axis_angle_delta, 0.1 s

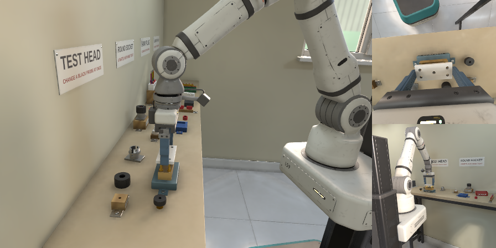R 588 31 83, -1 0 -100, 23 97 0, 91. Base. Camera 668 615 378, -20 -92 -35, -98 19 5

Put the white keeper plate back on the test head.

position: 0.0 0.0 -0.1; gripper: 8.2
base: 0.0 0.0 0.0
